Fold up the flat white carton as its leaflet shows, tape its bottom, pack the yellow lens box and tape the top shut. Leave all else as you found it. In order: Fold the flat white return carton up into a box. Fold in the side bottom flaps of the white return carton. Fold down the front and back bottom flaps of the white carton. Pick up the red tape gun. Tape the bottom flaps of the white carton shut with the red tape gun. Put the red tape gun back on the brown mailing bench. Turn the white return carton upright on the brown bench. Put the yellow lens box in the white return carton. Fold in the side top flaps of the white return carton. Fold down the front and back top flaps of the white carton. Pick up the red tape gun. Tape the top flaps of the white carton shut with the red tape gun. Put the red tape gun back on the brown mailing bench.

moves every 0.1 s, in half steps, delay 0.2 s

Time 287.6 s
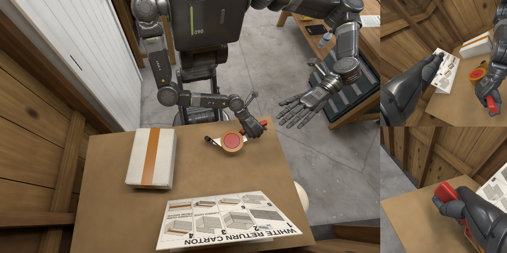C563 R576713348530595496554479418000t556567595i520535576m505535576r492527574l483523573e469664377 L587652337465591476574542552030t556396575i527356597m505347602r482355597l460377585e646613433

hold
R498494503
hold
R496494502
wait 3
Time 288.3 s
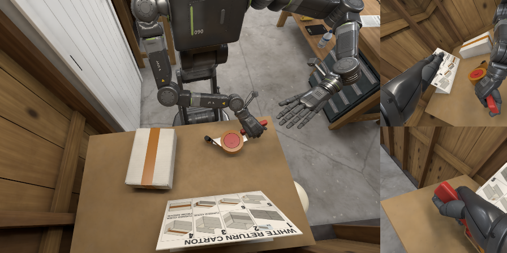C563 R576713348530595496554479418000t557567595i520535576m505535576r492527574l483523573e469664377 L587652337465591476574542552030t556396575i527356597m505347602r482355597l460377585e646613433

R499498502500500500500t497508495i500499498m500500498r500500498l501500498
Rt500500499i500499500m500499500r500499500l500499500
Rt500499500i500501500m500501500r500501500l499501501
Rt501500499i500501500m500502500r499502501
Rt500501499i500502500m500503500l499501501
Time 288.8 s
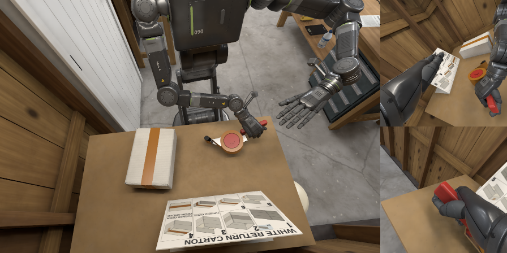C563 R576713348531595496554479418000t557564597i520535577m505535577r492527575l483522574e469664378 L587652337465591476574542552030t556396575i527356597m505347602r482355597l460377585e646613433

Rt500498502i500501503m500503504r499503504l498503504
Rt487472520i501518534m499520532r497520530l495523525
Rt471451526i501540545m499545544r495554543l494542533
Rt455439521i501548539m499547538r495554537l492555529
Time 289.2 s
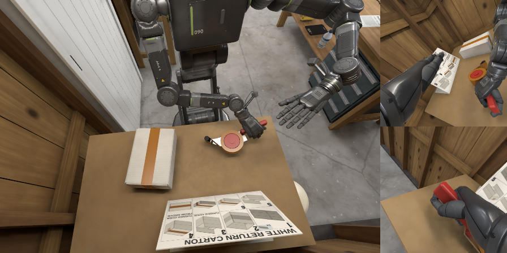C563 R576713348530595496554480418000t557561599i520536580m505538580r491530578l480525577e469664377 L587652337465591476574542552030t556396575i527356597m505347602r482355597l460377585e646613433

Rt470461509i501535517m500530517r499534516l495552509
Rt489483501i499519503m500515504r501517503l499528500
Rt495497500i499509501m500507502r501508501l500512497
Rt495499500m500506501r500508500
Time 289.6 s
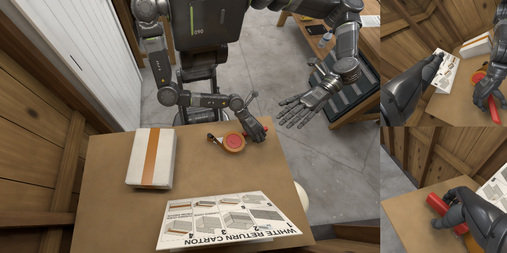C563 R576713348530595496554479418064t519504625i522583625m504583624r487582621l472586610e469664377 L587652337466591475574542552030t556396575i527356597m505347602r482355597l460377585e646613433

Rt493498499i500503500m500504500r500504500l500502499
Rt493498499r500502500
hold
Rr500501500
